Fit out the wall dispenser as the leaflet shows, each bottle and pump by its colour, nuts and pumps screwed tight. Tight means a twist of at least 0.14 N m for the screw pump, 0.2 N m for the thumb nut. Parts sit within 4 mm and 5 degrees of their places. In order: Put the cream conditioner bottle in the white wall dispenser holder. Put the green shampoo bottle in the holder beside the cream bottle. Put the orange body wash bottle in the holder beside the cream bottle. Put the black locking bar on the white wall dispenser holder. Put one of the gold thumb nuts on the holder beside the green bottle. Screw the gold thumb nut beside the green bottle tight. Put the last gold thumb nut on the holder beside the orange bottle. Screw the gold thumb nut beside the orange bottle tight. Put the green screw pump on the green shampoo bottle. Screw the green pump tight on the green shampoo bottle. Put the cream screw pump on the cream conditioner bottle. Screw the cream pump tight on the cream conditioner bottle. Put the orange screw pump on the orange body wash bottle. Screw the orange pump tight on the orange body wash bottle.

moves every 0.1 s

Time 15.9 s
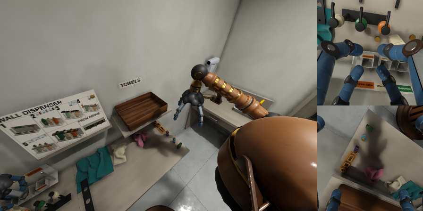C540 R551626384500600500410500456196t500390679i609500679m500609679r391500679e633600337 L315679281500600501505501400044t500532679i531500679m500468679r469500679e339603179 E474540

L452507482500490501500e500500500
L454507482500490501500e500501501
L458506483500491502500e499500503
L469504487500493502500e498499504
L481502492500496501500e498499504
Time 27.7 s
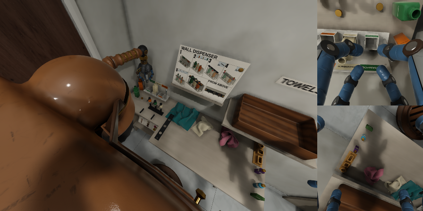C554 R659622233500600500430500571196t500390679i609500679m500609679r391500679e641595140 L466676465501600502404501473044t500532679i531500679m500468679r468500679e408594378 E545553

L452496498499496500500e480496488
L453500497500496500500e480497487
L456501496500497500500e482500487
L461502496500498500500e486501490
L468502497500498501500e490500492
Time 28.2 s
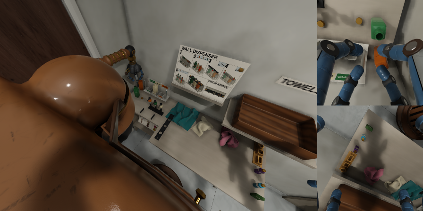C554 R660622233500600500430500571196t500390679i609500679m500609679r391500679e641596140 L442677464501600501405502467044t500532679i531500679m500468679r468500679e397593370 E545553

L477501497e494501495
L485501497e496500497
L491500498
hold
hold
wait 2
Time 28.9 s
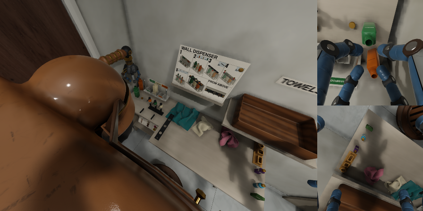C554 R660622233500600500430500571196t500390679i609500679m500609679r391500679e641595140 L436678463500600501406501467044t500532679i531500679m500468679r468500679e394593368 E545553

hold
hold
L500498498
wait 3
L500504498m500501500r501500500
L500510498t500492497i489500496m500512495r512500495
L501516498500501499500t500498500i498500500m500502500r502500500
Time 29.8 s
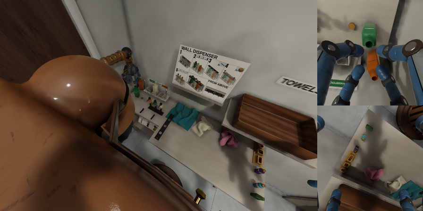C554 R660622233500600500430500571196t500390679i609500679m500609679r391500679e641595140 L436681463501600501406501467034t500528677i526500677m500474677r474500677e394595367 E545553

L501520498t500495498i493500497m500508497r508500497
L501525497500501500500t500487493i481500490m500519490r519500490
L500527498t500499500i498500500m500502500r502500500e507512501
L500525498t500495498i492500497m500507497r507500497e507511501
L501522498t500508505i513500507m500487507r486500507e507510501
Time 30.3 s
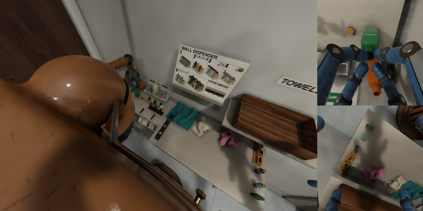C554 R660622233500600500430500571196t500390679i609500679m500609679r391500679e641595140 L436695463501600501405501468019t500521675i517500674m500483674r483500674e397602367 E545553

L501517498501501500500
L500512498
L499507499
L500503499
L500501499t500501500m500499500
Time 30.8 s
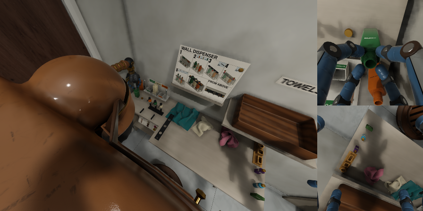C554 R660622233500600500430500571196t500390679i609500679m500609679r391500679e641596140 L437701463501600501405501469035t500528679i528500679m500473679r472500679e399605367 E545553

hold
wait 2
Lt500495500i495500500m500505500r505500500
Lt500489500i489500500m500511500r511500500
Lt500491500i492500500m500508500r509500500
Lt500496498i492500497m500507497r508500497
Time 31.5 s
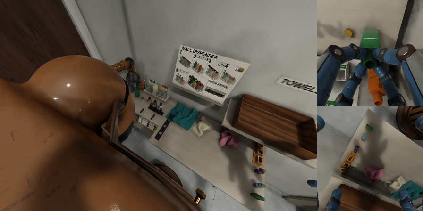C554 R660622233500600500430500571196t500390679i609500679m500609679r391500679e641595140 L437701463501600501405501469021t500520679i521500679m500479679r479500679e399605367 E545553

Lt500492495i486500492m500514492r514500492
Lt500487492i480500488m500520488r519500488
L500497499
L500494498i481499489r518500490
L502490498i480499489
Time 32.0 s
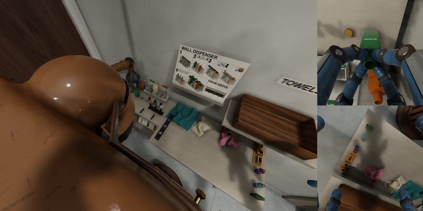C554 R660622233500600500430500571196t500390679i609500679m500609679r391500679e641595140 L437700462501600501405501469017t500519677i519500678m500482677r482500677e398605367 E545553

L505486499500501500500t500487493i480500488m500519489r519500489
L511482500500502500500
L517477500500502500500i479500488m500520489r520500489
L523474501500502500500m500521488r520500488
L528472503500503500500e510485513
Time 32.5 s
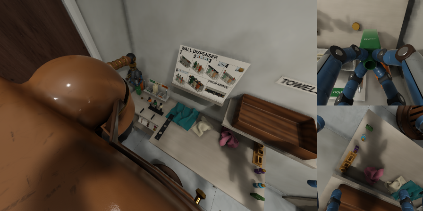C554 R660622233500600500430500571196t500390679i609500679m500609679r391500679e641595140 L444690463501600502404501472017t500519677i518500678m500482678r482500678e399601369 E545553

L533472505500503500500e515484517
L537475507500502500500e520487519
L537479510500502500500e524491519
L534484512500502499500e526492519
L529489512500502499500
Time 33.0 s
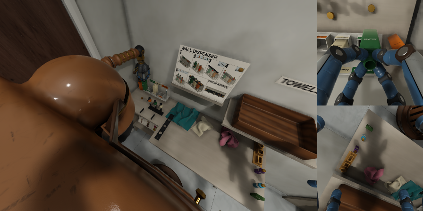C554 R659622233500600500430500571196t500390679i609500679m500609679r391500679e641595140 L463678469501600501403502476017t500519678i518501678m500482678r482500678e409594378 E545553

L523494511500502500500
L517497510
L511499508
L505500504501501500500
L501499501
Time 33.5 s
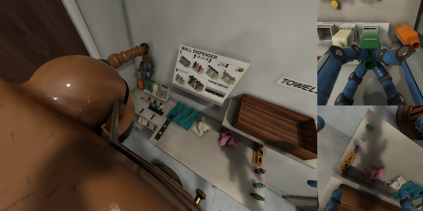C554 R659622233500600500430500571196t500390679i609500679m500609679r391500679e641595140 L472677474501600501402501479017t500519678i518501678m500482678r482500678e418593383 E545553

hold
hold
L500499498
L501501499
L501504500t500486492i479500487m501520488
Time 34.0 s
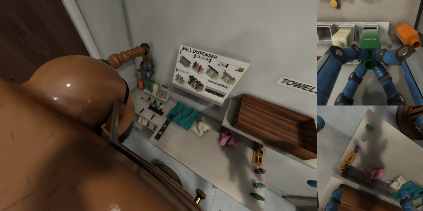C554 R659622233500600500430500571196t500390679i609500679m500609679r391500679e641595140 L472678474501600502402501479017t500519677i518501678m500482678r482500678e418593384 E545553

L501507500499501500500
L501510500
L501511499
L499510499
L499509499
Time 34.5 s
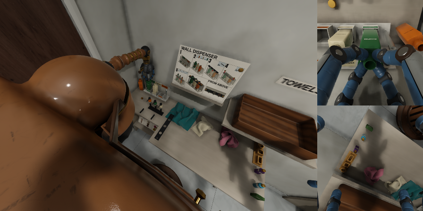C554 R659622233500600500430500571196t500390679i609500679m500609679r391500679e641595140 L472684475501600500402501480017t500519677i518501678m500482678r482500678e421596384 E545553

L500510498
L500512498e506503502
L500514499
L500514499
L500512498
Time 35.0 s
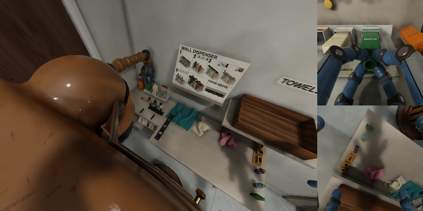C554 R659622233500600500430500571196t500390679i609500679m500609679r391500679e641595140 L472691475501600500402501480017t500519677i518501678m500482678r482500678e423599384 E545553

L500508499
L500504499
hold
L499499498
hold
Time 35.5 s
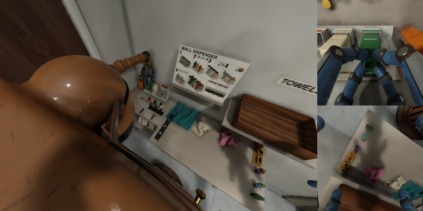C554 R659622233500600500430500571196t500390679i609500679m500609679r391500679e641595140 L472694474501600501402501480017t500519677i518501678m500482678r482500678e423601384 E545553

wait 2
Lt500493496i489500494m500510495r510500495
Lt500501500i499500500m500501500r501500500
Li501500500m500499500r499500500
L500499499t500501500i501500500m500499500r499500500
Lt500501499i502500499m500498499r498500499
Lt500502499m500498499r498500499
Lt500502500i502500500
Li502500500m500498500r498500500
Lt500501501i502500501m500498501r498500501
Lt500502501i502499501m500498501r498500501
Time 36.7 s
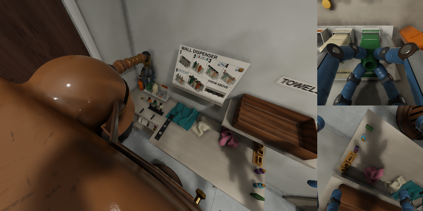C554 R659622233500600500430500571196t500390679i609500679m500609679r391500679e641595140 L472694475501600501402501480027t500524678i524500679m500477678r477500678e424601384 E545553

Lm500498501r498500501
hold
Li501500500
L499496499t500506500i507500500m500494500r494500500
L499493498t500507500i507500500m500493500r493500500
L498488498500500499500i506500500
L495484499501498499500
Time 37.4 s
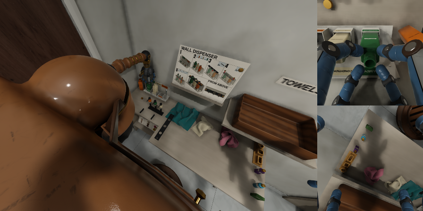C554 R659622233500600500430500571196t500390679i609500679m500609679r391500679e641595140 L472691474501600501402502480041t500531678i530500679m500470678r470500678e422600383 E545553

L491482500503495498500
L487481501504493498500
L482481503505491497500e480493492
L478484505506488495500
L474488506507486495500
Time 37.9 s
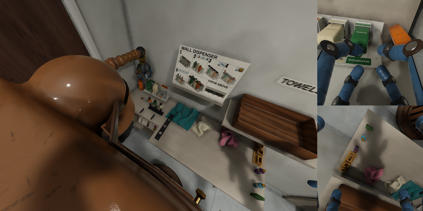C554 R659622233500600500430500571196t500390679i609500679m500609679r391500679e641595140 L464682477506599510407509465043t500531678i532500679m500469678r469500678e411597379 E545553

L471492509508485494500
L469495510508485494500
L469497510507485493500e481506484
L472497509507487494500
L476498507506489495500
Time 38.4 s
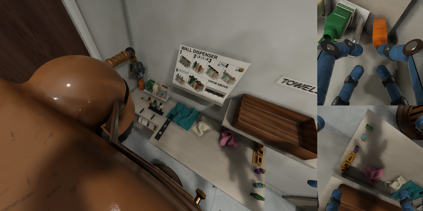C554 R660622233500600500430500571196t500390679i609500679m500609679r391500679e641595140 L448679483512596525422525443043t500531678i532500679m500469678r469500678e399600370 E545553

L483499505504492496500
L489499503503495497500
L494499501502497499500
hold
L499498499501500500500
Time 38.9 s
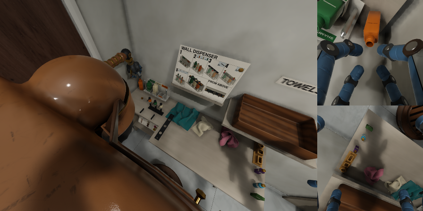C554 R660622233500600500430500571196t500390679i609500679m500609679r391500679e641595140 L443679486513594531428531437043t500531678i532500679m500469678r469500678e397603366 E545553

hold
hold
L501503500i499500500
L502508501499500501500t500493497i489500495m500510496r510500496
L503514503498500501500t500499500i498500500m500501500r501500500
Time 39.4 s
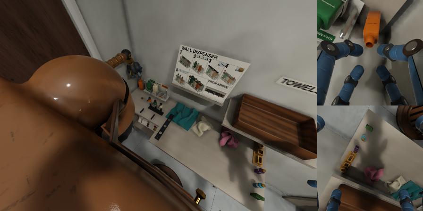C554 R660622233500600500430500571196t500390679i609500679m500609679r391500679e641595140 L443681486513594531428530438039t500530678i529500678m500471678r471500678e398604367 E545553

L504518505498501501500t500495498i492500497m500507497r507500497
L504522507498501501500t500486493i480500489m500520489r520500489
L504524507t500501501i501500501m500499501r499500501e520505513
L503523506499500501500t500495498i492500497m500508497r508500497
L502519505t500508505i513500507m500487507r487500507
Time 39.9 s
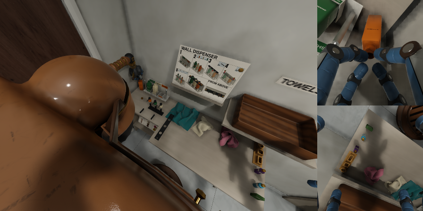C554 R659622233500600500430500571196t500390679i609500679m500609679r391500679e641595140 L445694490512596527427527437023t500523676i519500674m500480674r480500674e407607373 E545553

L502515503m500491505
L501511501
L501507500
L501503500i502500501r499500501
L500500500
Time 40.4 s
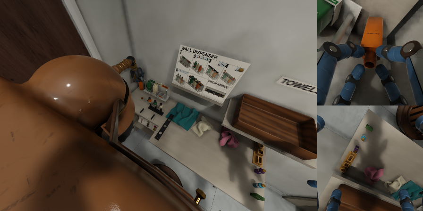C554 R659622233500600500430500571196t500390679i609500679m500609679r391500679e641595140 L446700492512596527427527437036t500528679i528500678m500472679r472500679e412610374 E545553

hold
hold
Lt500497500i497500500m500503500r503500500
Lt500492500i492500500m500509500r509500500
Lt500493500i494500500m500507500r507500500
Lt500495498i492500497m500508497r508500497
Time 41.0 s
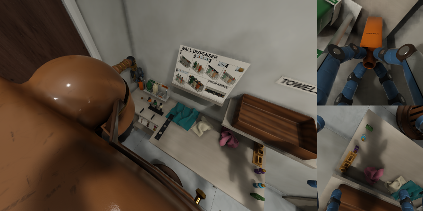C554 R659622233500600500430500571196t500390679i609500679m500609679r391500679e641595140 L446701492512596527427527437024t500522679i522500679m500478680r478500679e412610374 E545553

Lt500490495i485500492m500515492r515500492
Lt500485491i478500487m500523486r521500487
Lr520499488
L499496497m500520489
L499492495m500519489
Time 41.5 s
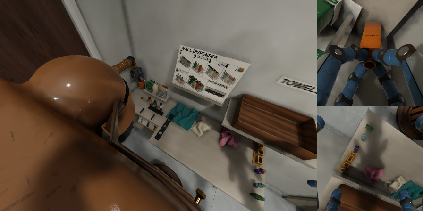C554 R659622233500600500430500571196t500390679i609500679m500609679r391500679e641595140 L446700491512596527427527437018t500519677i519500677m500481677r482501677e411610374 E545553

L498486491500501501500
L498480486499502501500
L498474480499504500500e479490490
L498471473499505500500e473488486
L501470467498506501500
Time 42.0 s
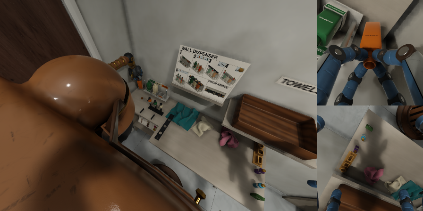C554 R659622233500600500430500571196t500390679i609500679m500609679r391500679e641595140 L445687481512596526423525442018t500519677i519500677m500481677r482501677e400605368 E545553

L507471463498507501500
L514475462498508501500
L520478462497508501500e485491490
L529482463497508501500e491491495
L535486464497508501500e497493500
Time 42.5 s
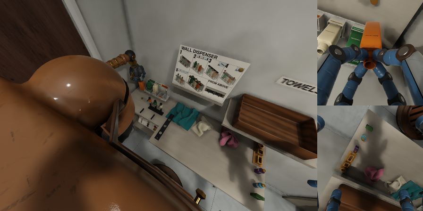C554 R660622233500600500430500571196t500390679i609500679m500609679r391500679e641595140 L456676462512597521415521453018t500519677i519500677m500481677r482501677e389601360 E545553

L540490467497509501500e503495505
L543492470497509501500
L546493473497510501500
L548495476497510501500
L548498483497510500500e522498520
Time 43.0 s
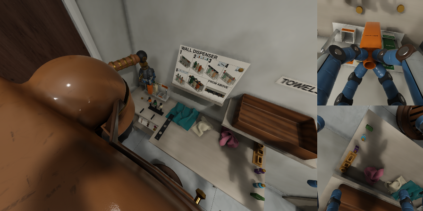C554 R660622233500600500430500571196t500390679i609500679m500609679r391500679e641595140 L480672447513598515407517467018t500519677i519500677m500481677r482501677e393600365 E545553

L547501490498509500500e526497523
L544503498498508501500i479499487r519498489
L540505504498506500500
L534506509499504499500
L526506510500503500500
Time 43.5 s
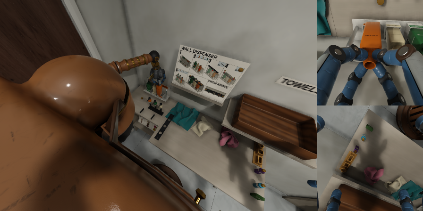C554 R659622233500600500430500571196t500390679i609500679m500609679r391500679e641595140 L502676449514599510404516478018t500519677i519500677m500481677r482501677e408600376 E545553

L517504509
L510502506501501500500
L504500502
L501499500
hold
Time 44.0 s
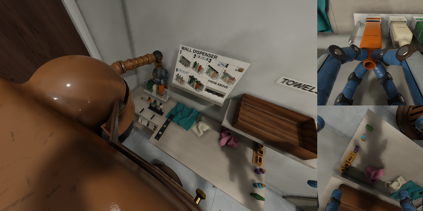C554 R659622233500600500430500571196t500390679i609500679m500609679r391500679e641595140 L506677451513599511403515480018t500519677i519500677m500481677r482501677e414601380 E545553

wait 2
Lm500518490r519498489
L499499499
L498499499
Le502497502
hold
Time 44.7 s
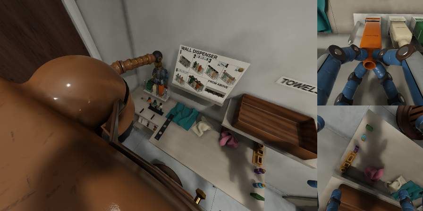C554 R659622233500600500430500571196t500390679i609500679m500609679r391500679e641596140 L506677451513599511403515480018t500518677i519500677m500481677r482501677e414600379 E545553

hold
hold
L500502500500500499500
L501506501
L501509502500501499500
L501510502500501499500
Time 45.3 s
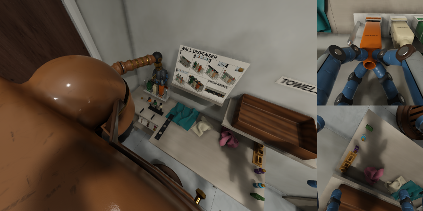C554 R659622233500600500430500571196t500390679i609500679m500609679r391500679e641596140 L506680452515598510403516480018t500518677i519500677m500481677r482501677e415602379 E545553

L500510501
L500510499
L500510499
L500511499
L499514499e504505500
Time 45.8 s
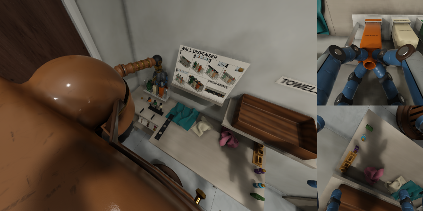C554 R659622233500600500430500571196t500390679i609500679m500609679r391500679e641596140 L507686453515598510403517480018t500518677i519500677m500481677r482501677e416606379 E545553

L499515499
L500513499
L500510498
L499506499
L499503499
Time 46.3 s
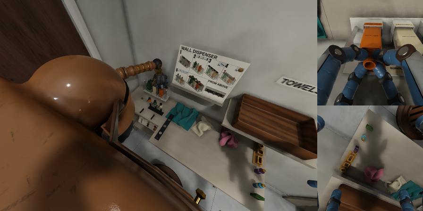C554 R659622233500600500430500571196t500390679i609500679m500609679r391500679e641595140 L506693453515598510403517481018t500518677i519500677m500481677r482501677e417608378 E545553

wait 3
Lt500494497i489499494m500509496r510499495
Lt500501500i499500500m500501500r501500500
Li501500500m500499500r499500500
Lt500501500i501500500m500499500r499500500
Lt500501499i501500499m500499499r499500499
hold
hold
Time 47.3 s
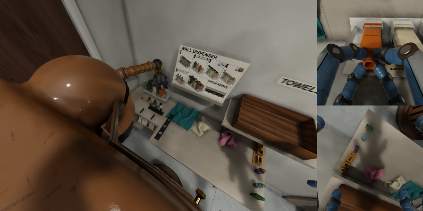C554 R659622233500600500430500571196t500390679i609500679m500609679r391500679e641596140 L507693453515598510403517480023t500521677i521500677m500478677r479501677e417609378 E545553

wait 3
L499495499t500507501i507500501m500493501r493500501
L499491498t500514501i514500501m500486501r486499501
L498487496500501500500t500518502i519500502m500481502r481499502
L496485493501503500500t500518501i519500501m500482501r481499501
L494482488501507501500r487500501
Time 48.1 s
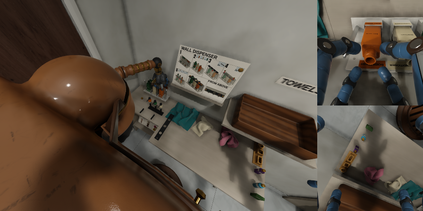C554 R659622233500600500430500571196t500390679i609500679m500609679r391500679e641595140 L506689451515598511403517483060t500540678i539500679m500461679r461500678e415607377 E545553

L492481483500509502500m500493500e489485500
L491483478500512503500
L489486474501515503500
L491489469501517503500r499500500
L492491467500517503500
